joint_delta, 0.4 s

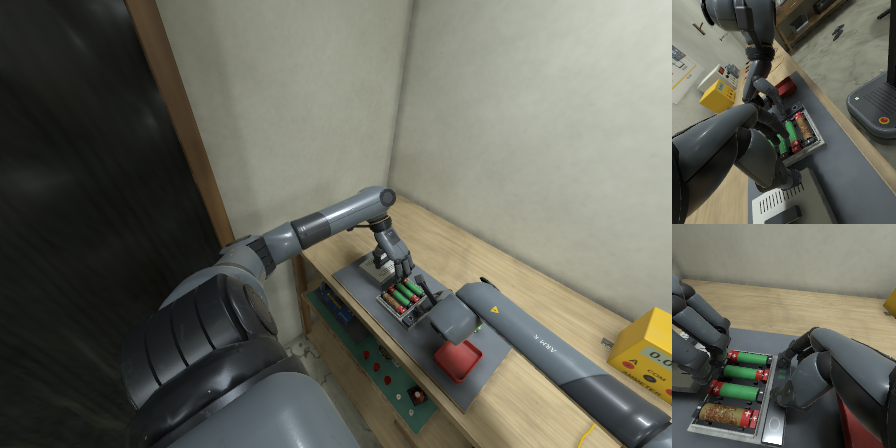R joints 69 8 -78 68 -147 52 -70, 534 236 54, 1 52 -85, 98 -17 -9, 17, tips 17 23 124, 26 69 125, 6 44 75, -13 40 67. L joints 16 56 -8 90 93 -88 -72, 512 363 90, 0 0 -100, -10 99 0, 51, tips 17 -13 124, 27 -80 125, 6 -80 125, -16 -81 121. Torso joints 707. Base. Camera 97 67 654, 47 63 -62, 80 -60 0

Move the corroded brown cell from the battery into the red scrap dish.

R491482488473491495497506t490493500i500499500m500500500r500500500 L419511526628500545594501t500500500i500500500m500500500r500500500 T498 B500500500
